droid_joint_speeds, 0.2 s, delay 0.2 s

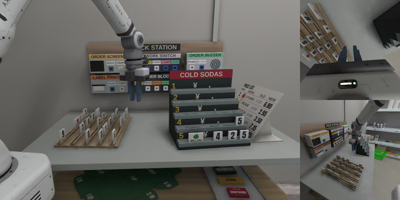R joints 25 30 103 0 46 -9, 545 -228 150, 3 -1 -100, -28 -96 1, 19. Torso joints 494. Camera -226 -404 337, 96 15 -24, 15 -99 -1

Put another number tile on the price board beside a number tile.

[-0.28, 0.38, -0.33, -0.02, -0.03, -0.31, 0.83, 0.000]
